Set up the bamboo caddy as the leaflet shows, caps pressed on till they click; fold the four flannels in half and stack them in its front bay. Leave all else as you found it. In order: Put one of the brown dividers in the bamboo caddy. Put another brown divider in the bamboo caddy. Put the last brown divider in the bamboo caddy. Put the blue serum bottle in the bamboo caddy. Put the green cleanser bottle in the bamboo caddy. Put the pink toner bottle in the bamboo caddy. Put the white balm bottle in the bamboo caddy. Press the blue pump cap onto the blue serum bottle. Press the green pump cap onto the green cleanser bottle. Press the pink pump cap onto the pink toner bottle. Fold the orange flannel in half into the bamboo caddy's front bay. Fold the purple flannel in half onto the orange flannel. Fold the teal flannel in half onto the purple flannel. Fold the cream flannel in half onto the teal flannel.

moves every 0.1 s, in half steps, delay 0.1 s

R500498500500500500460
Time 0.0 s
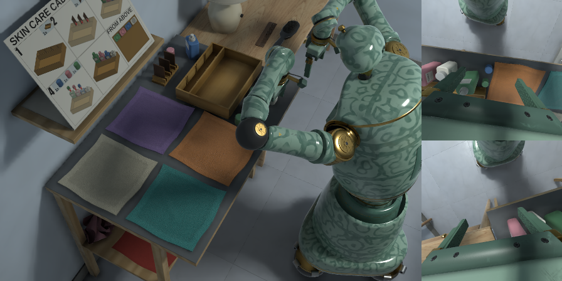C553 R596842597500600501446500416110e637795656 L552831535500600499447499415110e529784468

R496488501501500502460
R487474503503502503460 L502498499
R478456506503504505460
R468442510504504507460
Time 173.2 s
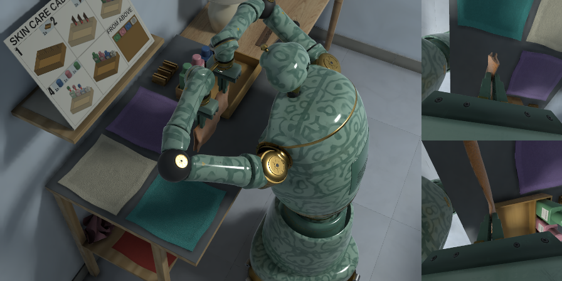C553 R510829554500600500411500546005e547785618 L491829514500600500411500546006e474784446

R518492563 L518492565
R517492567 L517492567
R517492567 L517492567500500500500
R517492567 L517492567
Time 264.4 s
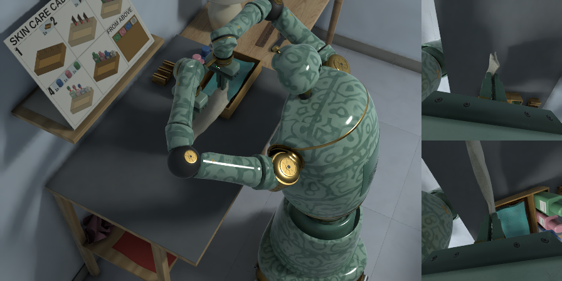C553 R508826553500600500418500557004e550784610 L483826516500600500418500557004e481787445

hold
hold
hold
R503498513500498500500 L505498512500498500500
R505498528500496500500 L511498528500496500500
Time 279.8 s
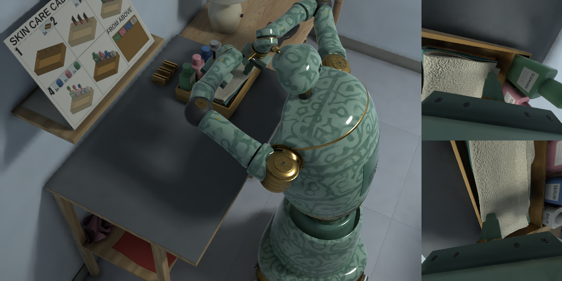C553 R532859605472595515416469544000e602808645 L494861585461590520420456541000e490806506

R491500504
R493500504
hold
R500498500
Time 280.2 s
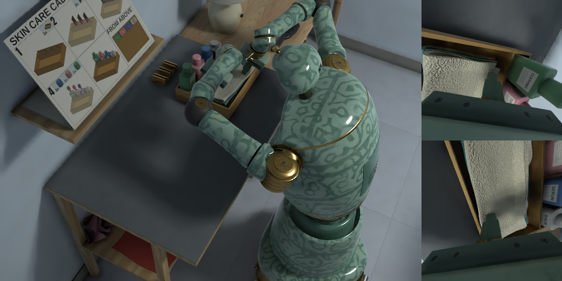C553 R530859606472595514416469544000e601808645 L494861585461590520420456541000e490806506

hold
hold
R500494500 L501490498
R500486500 L502482499
R500480500 L503472497
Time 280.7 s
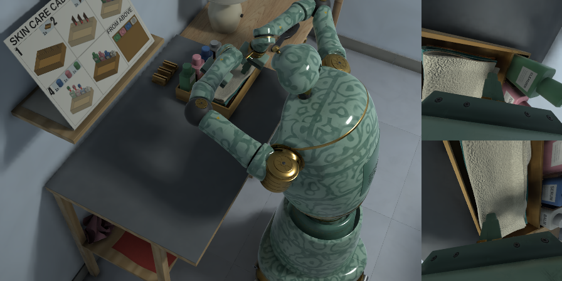C553 R530858606472595514416469544000e601808645 L494859585461590520420456541000e490806506

R502478501 L505468495
R504476501499500498500 L513470489
R505474505 L523474483
R506474508 L526476480
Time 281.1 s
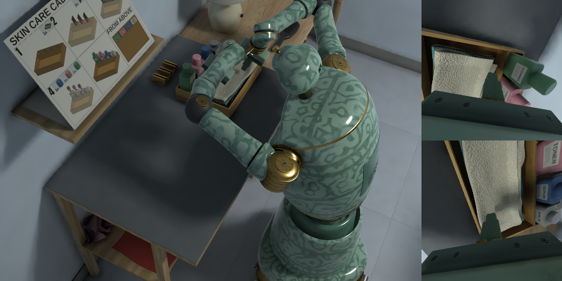C553 R530853606473595514415470544000e602805645 L496853583461590520420456541000e490800505

R508476510 L527478478
R507478512 L529478479
R509478513499500498500 L529478479
R509476513 L529478479
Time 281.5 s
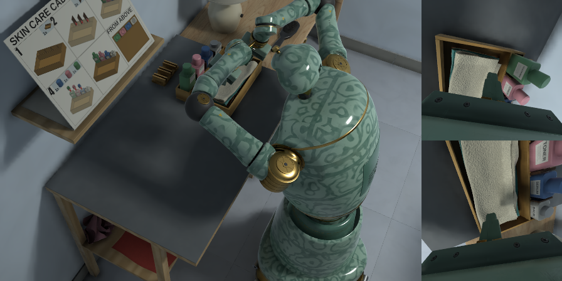C553 R532848609474596513415471544000e605804645 L502848578461590520420456541000e491795503

R509476513 L529476479
R509478513501500498500 L529476479
R507478512 L529478479
R508480510 L524480481
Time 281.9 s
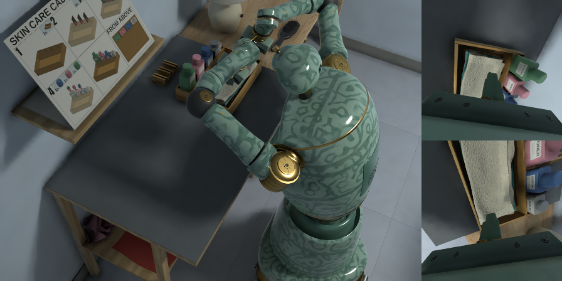C553 R534844612475596513415472544000e607804644 L507844575461590520420456541000e492790501

R508482510 L521484483
R506484508499500498500 L518486486
R503488505 L513490491
R501494502500500500500 L507494496
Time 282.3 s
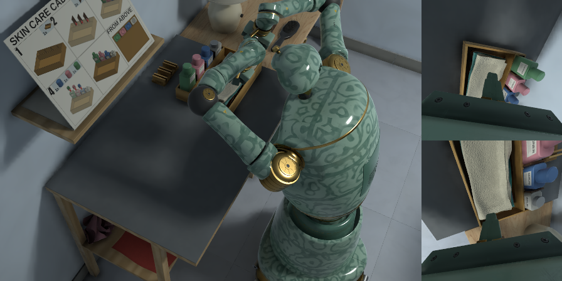C553 R535840614476596512414473544000e609803644 L511841571461590520420456541000e493786500

hold
L502498499
hold
R501500498
R499506496
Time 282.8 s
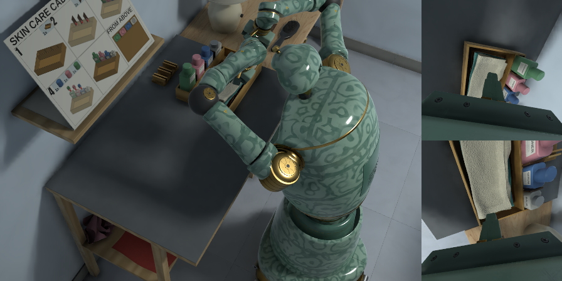C553 R535840614475596512415473544000e609803644 L512840571461590520420456541000e494785500

R498512493
R496520491
R496526491e496500499
R495528488e495502503
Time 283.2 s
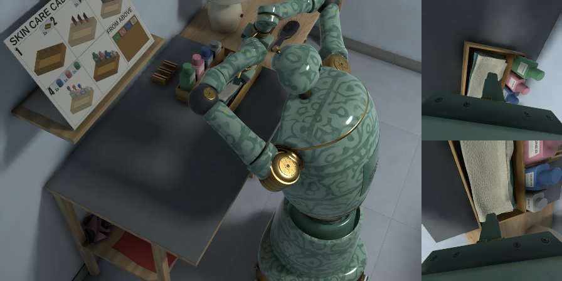C553 R534844613476596513414473544000e608804644 L512841571461590520420456541000e494785500

R495530486
R495532488
R495532488
R496532491
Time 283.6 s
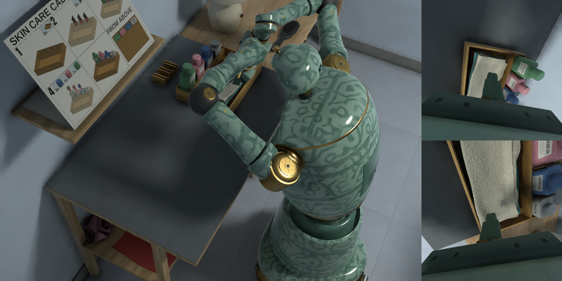C553 R533852610476596513414472544000e605805645 L512841571461590520420456541000e494785500

R498532493
R499530496
R501526498
R502520499
